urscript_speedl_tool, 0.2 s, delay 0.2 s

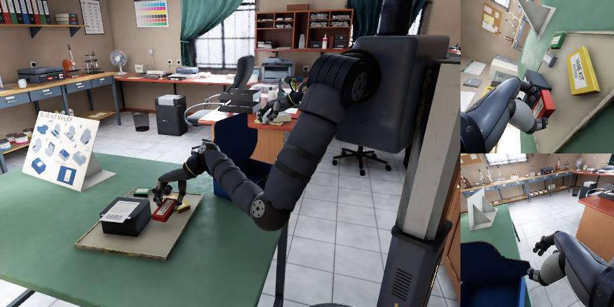R 146 366 1315, -57 74 -35, -53 0 85, 36, tips 15 22 124, 23 72 125, 6 72 125, -9 40 66, -21 39 60. L -214 521 867, -26 90 -35, 92 12 -38, 43, tips 15 -16 124, 24 -76 125, 7 -73 125, -10 -40 62, -21 -40 56. Base. Camera 1425, -1 37 93, 100 1 0

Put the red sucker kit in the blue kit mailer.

speedl(in_tool([0.002, -0.001, -0.002, 0.00, 0.00, 0.00]), a=5) # right
rq_move(160) # right
set_thumb([0.000, 0.000, 0.000]) # right
set_index([0.000, 0.000, 0.000]) # right
set_middle([0.000, 0.000, 0.000]) # right
set_ring([0.000, 0.000, 0.000]) # right
set_little([0.000, 0.000, 0.000]) # right
speedl(in_tool([0.081, 0.093, -0.147, 0.46, 0.13, 0.97]), a=5) # left
rq_move(178) # left
set_thumb([0.000, 0.000, 0.000]) # left
set_index([0.000, 0.000, 0.000]) # left
set_middle([0.000, 0.000, 0.000]) # left
set_ring([0.000, -0.005, -0.007]) # left
set_little([0.000, -0.002, -0.006]) # left
set_base([0.000, 0.000, 0.00])
